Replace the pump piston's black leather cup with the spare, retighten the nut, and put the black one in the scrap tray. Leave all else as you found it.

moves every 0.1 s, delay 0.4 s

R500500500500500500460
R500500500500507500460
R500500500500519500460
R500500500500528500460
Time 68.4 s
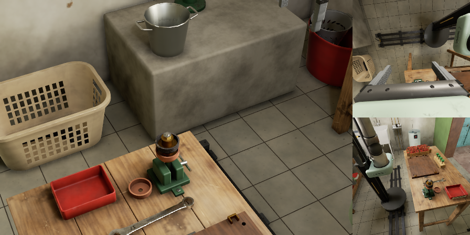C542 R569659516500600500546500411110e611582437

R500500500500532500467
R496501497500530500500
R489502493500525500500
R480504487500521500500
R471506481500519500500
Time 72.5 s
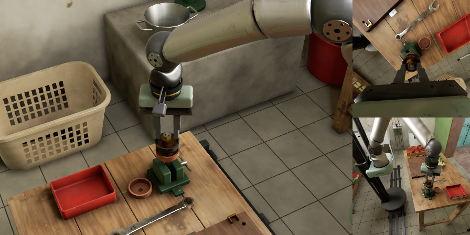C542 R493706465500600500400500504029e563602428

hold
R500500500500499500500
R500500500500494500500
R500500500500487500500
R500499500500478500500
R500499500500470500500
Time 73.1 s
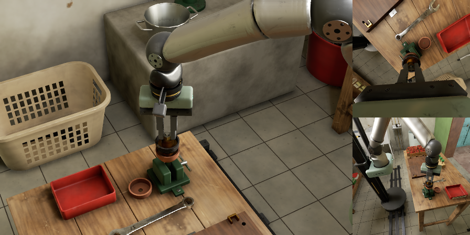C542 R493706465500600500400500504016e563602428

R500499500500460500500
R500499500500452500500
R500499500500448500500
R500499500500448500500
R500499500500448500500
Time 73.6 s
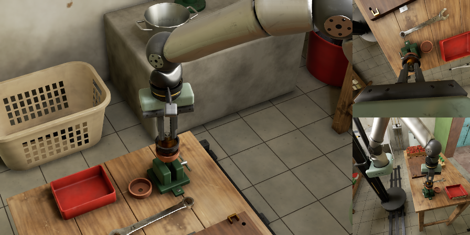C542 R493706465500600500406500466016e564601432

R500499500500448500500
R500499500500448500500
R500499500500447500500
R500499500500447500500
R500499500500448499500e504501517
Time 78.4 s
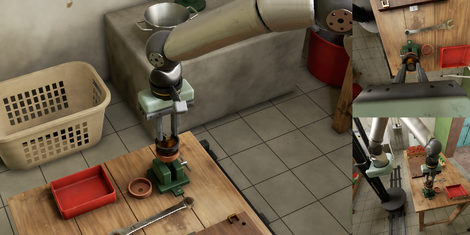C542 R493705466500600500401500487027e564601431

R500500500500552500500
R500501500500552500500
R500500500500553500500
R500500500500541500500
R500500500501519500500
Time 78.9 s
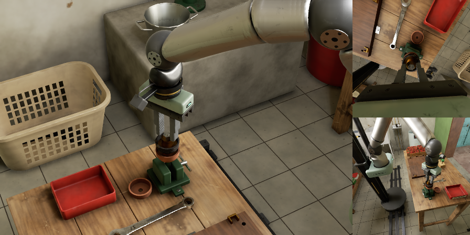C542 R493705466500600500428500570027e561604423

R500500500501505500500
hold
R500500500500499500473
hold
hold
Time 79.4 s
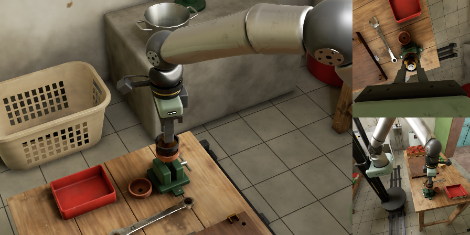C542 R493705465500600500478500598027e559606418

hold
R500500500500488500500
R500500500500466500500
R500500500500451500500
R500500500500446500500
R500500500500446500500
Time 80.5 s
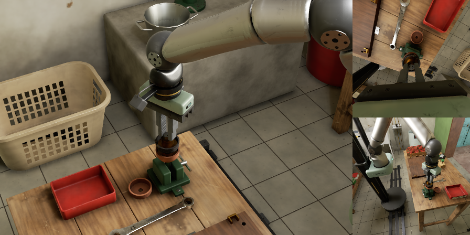C542 R493705465500600500408500538016e562602427

R500500500500446499500
R500500500500446500500
R500500500500445500500
R500500500500446500500
R500500500500446500500
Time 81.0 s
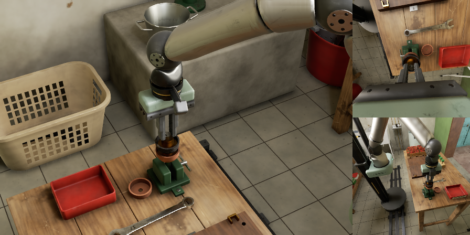C542 R493705465500600500420500441016e565601434

R500500500500446499500
R500500500500446499500
R500500500500446500500
R500500500500446500500
R500500500500445500500
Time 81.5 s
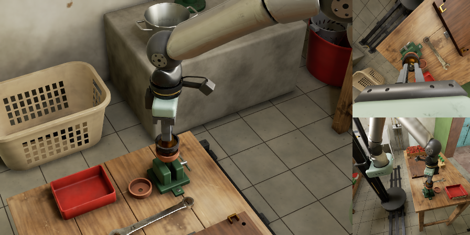C542 R493705465500600500510500401016e568600441

R500500500500445500500e505502518
R500500500500446500500
R500500500500446500500
R500500500500446500500
R500500500500446499500
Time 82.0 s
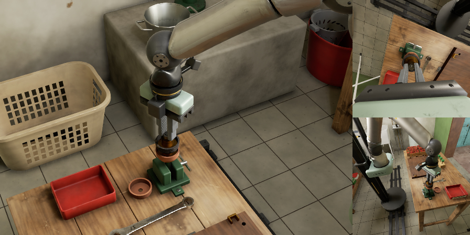C542 R493705465500600500591500458016e570601450

R500500500500446499500
R500500500500458500500
R500500500500480500500
hold
hold
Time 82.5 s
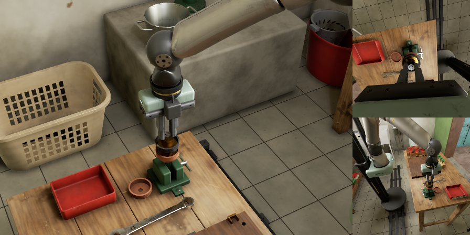C542 R493705465500600500583500556016e572603458

R500500500500500500500
hold
R500500500500500500511
hold
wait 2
R500500500500512500500
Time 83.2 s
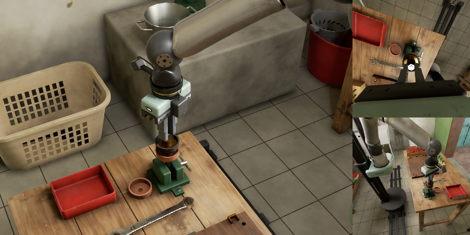C542 R493705465500600500564500577022e573603459

R500500500500533500500
R500500500500548500500
R500499500500553500500
R500499500500553500500
R500500500500553500500
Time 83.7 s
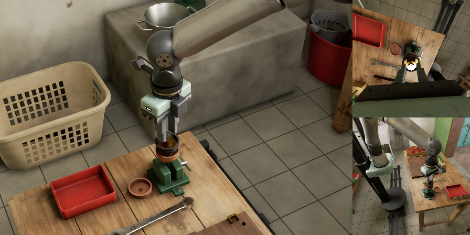C542 R493705466500600500574500567027e572602457

R500500500500553500500
R500500500500553500500
R500500500500553500500
R500500500500552500500
R500500500500553500500
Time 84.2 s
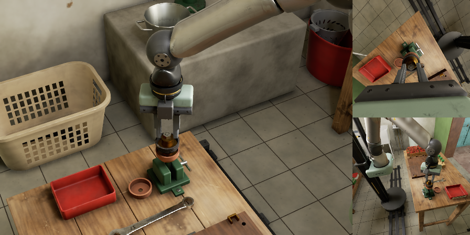C542 R493705466500600500597500474027e570601449

R500500500500553500500
R500500500500553500500
R500500500500552500500
R500500500500552500500
R500500500500553500500
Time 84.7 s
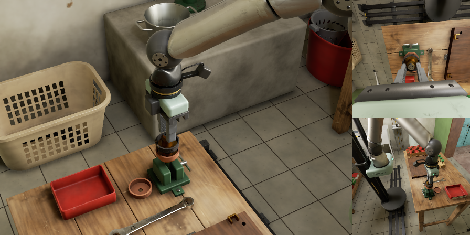C542 R493705466500600500529500404027e568600441

R500500500500553500500
R500500500500553500500e496502490
R500500500500553500500
R500500500500553500500
R500500499500553500500
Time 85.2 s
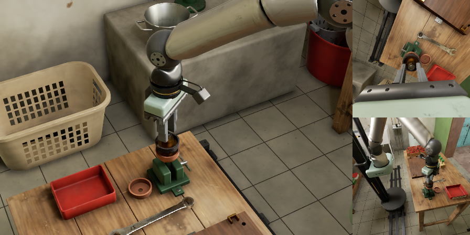C542 R493705466500600500435500424027e565601434

R500501500500553500500
R500501500500553500500
R500500500500553500500
R500500500500553500500
R500500500500552500500
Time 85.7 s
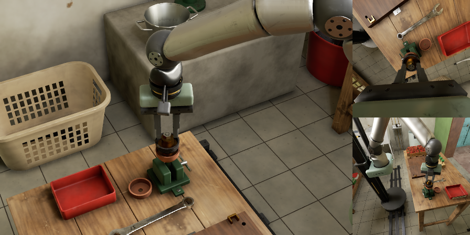C542 R493705466500600500403500524027e563602427

R500500500500540500500
R500500500500519500500
R500500501500505500500
hold
R500500500500500500473
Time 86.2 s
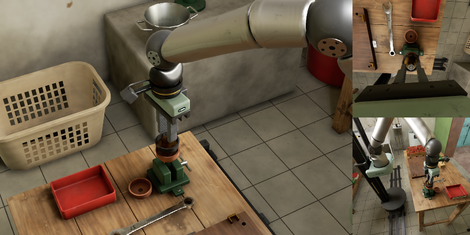C542 R493705465500600500457500590027e560605420

hold
hold
hold
R500500500501488500500
R500500500501466500500
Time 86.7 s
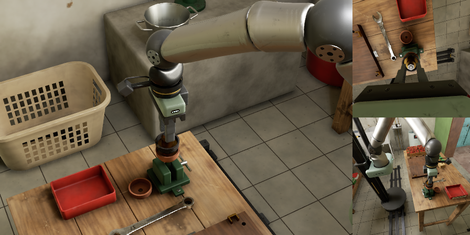C542 R493705465500600500466500594016e559605419

R500500500500452500500
R500500500500447500500
R500500500500447500500
R500500500500447500500
R500500500500447500500
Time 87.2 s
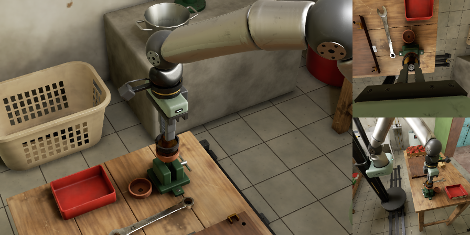C542 R493705465500600500430500571016e561604423

R500500500500447500500
R500500500500447500500
R500500500500447500500
R500500500500447500500
R500500500500447500500
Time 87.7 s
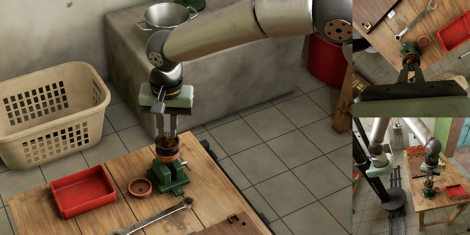C542 R493705465500600500401500488016e564601430

R500500500500447499500
R500500500500447499500
R500500500500447500500
R500500500500447500500
R500500500500448500500
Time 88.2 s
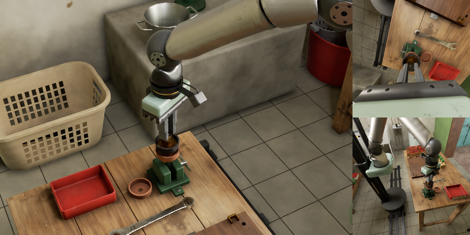C542 R493705465500600500457500410016e566600438

R500500500500447500500e505501517
R500500500500447500500
R500500500500447500500
R500500500500447500500
R500500500500447500500
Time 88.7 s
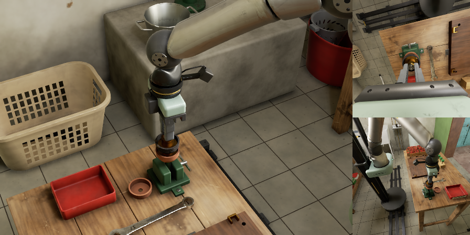C542 R493705465500600500553500415016e569600445

R500500500500447500500
R500500500500447500500
R500500500500448500500
R500500500500447500500
R500500500500459500500
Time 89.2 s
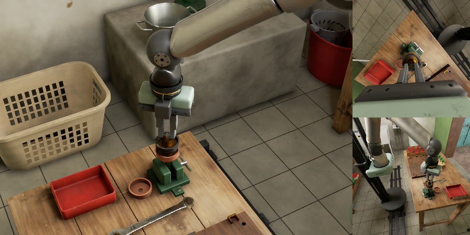C542 R493705465500600500600500500016e571601453

R500500500500481500500
R500500500500495500500
hold
hold
R500500500500501500511
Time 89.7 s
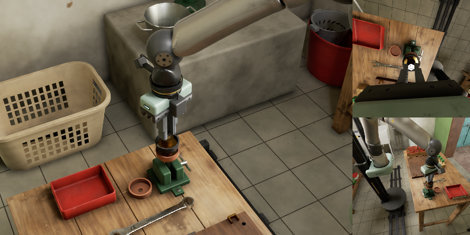C542 R493705465500600500564500576016e573603459

hold
hold
hold
R500500500500512500500
R500500500500533500500
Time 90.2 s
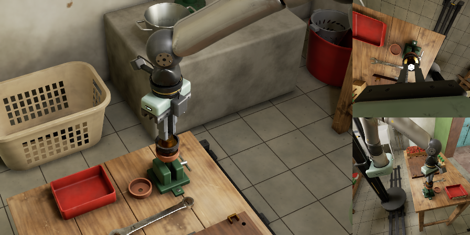C542 R493705465500600500564500577027e573603459

R500500499500548500500
R500500500500552500500
R500500501500553500500
R500500500500553500500
R500500500500553500500
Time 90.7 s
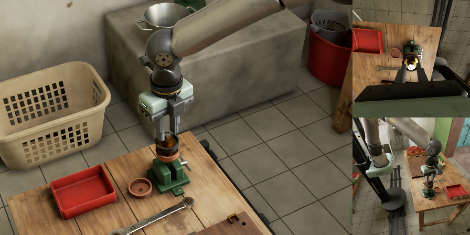C542 R493705465500600500590500543027e572602455

R500500500500553500500
R500500500500553500500
R500499499500553499500
R500500500500553499500
R500500500500552500500
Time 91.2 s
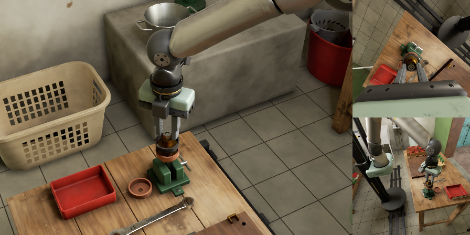C542 R493705466499600500579500438027e570601447

R500500500500552500500
R500500500500553500500
R500501500500553500500e497500490
R500500500500553500500
R500500500500553500500
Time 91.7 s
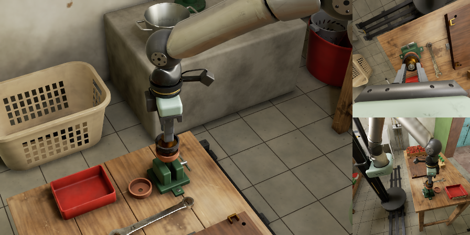C542 R493704465500600500500500400027e567600440

R500500499500553500500
R500500500500553500500
R500500501500553500500
R500500500500553500500
R500500500500552500500
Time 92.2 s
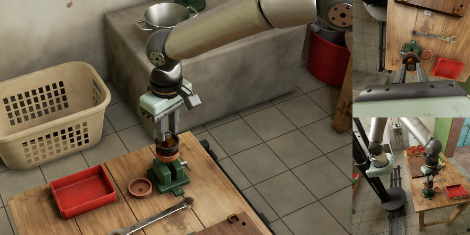C542 R493705465500600500415500447027e565601433

R500500500500552500500
R500500500500553500500
R500500500500553500500
R500501500500553500500
R500500500500541500500
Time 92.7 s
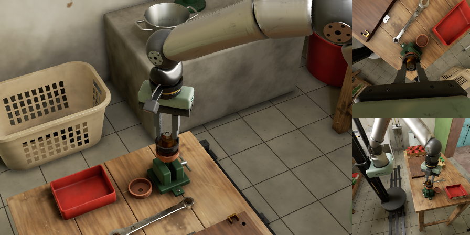C542 R493704466500600500410500543027e562603426

R500500500500519500500
hold
R500500500500500500500
R500500500500500500473
hold
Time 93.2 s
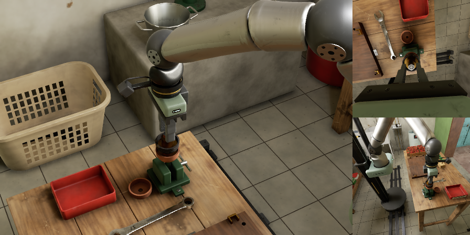C542 R493704465500600500465500594027e560605419

hold
R500500500
R500500500500488500500
R500500500501467500500
R500500500500452500500
R500500500500447500500
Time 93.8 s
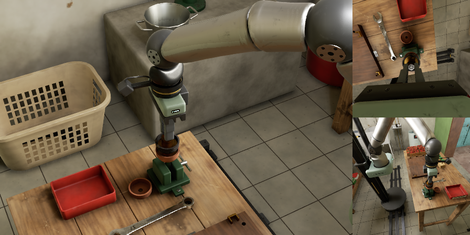C542 R493705465500600500466500594016e560605419

R500500500500447500500
R500500500500447500500
R500500500500447500500
R500500500500447500500
R500500500500447500500
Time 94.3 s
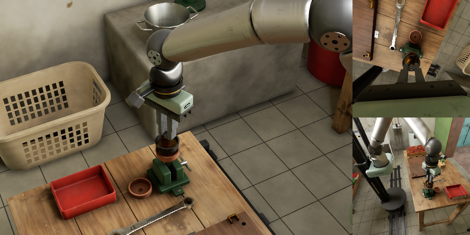C542 R493704465500600500412500547016e562602426

R500500500500447500500
R500500500500447500500
R500500500500447500500
R500500500500447500500
R500500500500447500500
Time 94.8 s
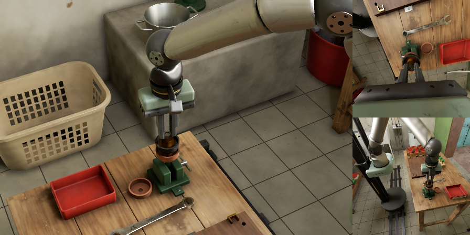C542 R493704465500600500413500450016e565601433

R500500500500447500500e506499516
R500500500500447500500
R500500500500447500500
R500500500500447500500
R500500500500447500500
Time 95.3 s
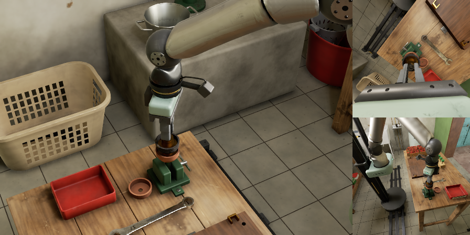C542 R493704465500600500496500400016e568600441

R500500500500447500500
R500500500500447500500
R500500500500447500500
R500500500500447500500
R500500500500447500500
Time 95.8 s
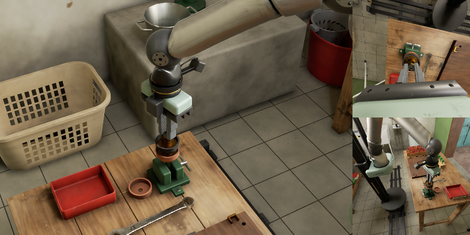C542 R493704465500600500582500443016e570601448

R500499500500459500500
R500497500500480500500
R500497500
hold
hold
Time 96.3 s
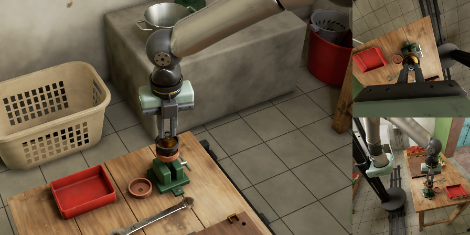C542 R493704465500600500593500538016e572602455

hold
hold
hold
R500501500
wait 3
R500495500
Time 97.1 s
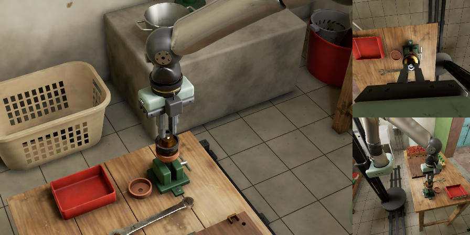C542 R493703466500600500588500547016e572602455

R501490499
R508487496
R517489493
R528496489
R535507487
R533523487
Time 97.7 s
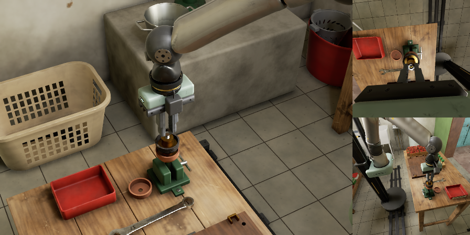C542 R494701465500600500588500547016e574600454

R526536489
R518544493
R512546495
R507548497
R505547498
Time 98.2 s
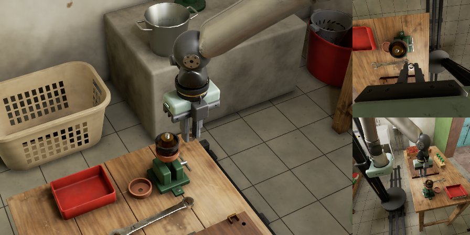C542 R509706459500600500588500547016e582594450

R503542499
R501534500
R500524499
R500516500
R500508500
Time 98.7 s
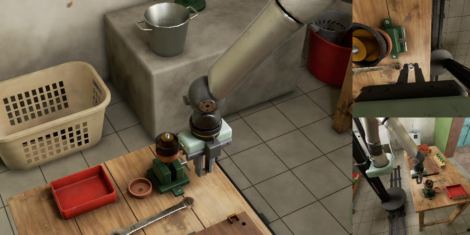C542 R515733457500600500589500547016e570603455

hold
hold
R500501500500500500512
hold
hold
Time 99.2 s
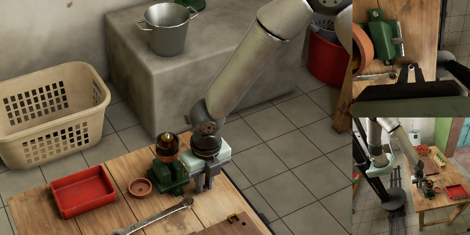C542 R515741457500600500588500547016e565607456

hold
R500496500
R500490500
R500479501500501500512
R499467501
R498459500
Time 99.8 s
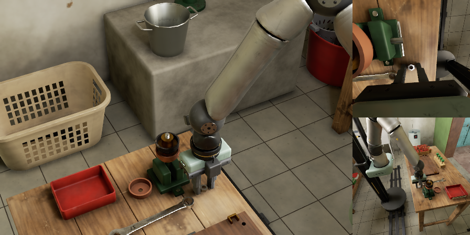C542 R515741457500600500588500547028e566607455

R497455501500501500500
R494454503
R491455504500501500500
R485458506499502500500
R479461508
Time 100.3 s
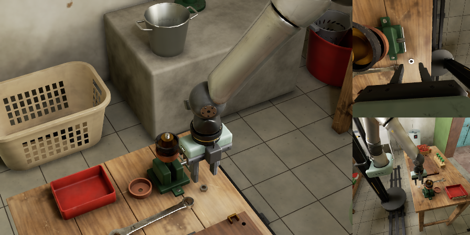C542 R514725457500600500589500546040e576598453

R472471511500501499500
R466484513
R468498513500501500500
R476507510
R486514506500501500500
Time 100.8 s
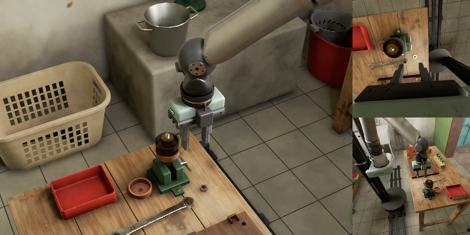C542 R506701460499600500590501543040e581595451

R494519502
R499518501
R500513500
R500508500
hold
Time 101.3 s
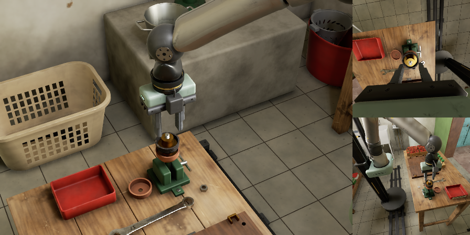C542 R493704465500600500591500542040e572602455

hold
R500500500500500500484
hold
hold
hold
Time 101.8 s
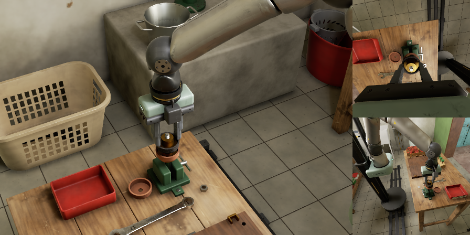C542 R493708465500600500591500542040e570603456

hold
R500500500500500500494
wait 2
R500491500
R500481500
R500475500
R501474499
R506479494
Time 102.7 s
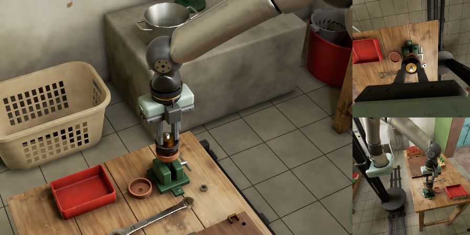C542 R493708465500600500591500542027e571603455

R513485486
R522493477
R529498470
R532506467500500500500
R530515467
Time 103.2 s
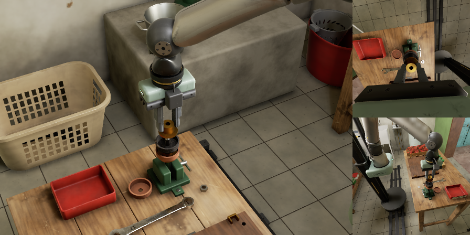C542 R495696464500600500591500542027e577597452

R526526472e507495493
R522534477e498501498
R517540483e489506501
R512544486e481510503
R508546491e475514505
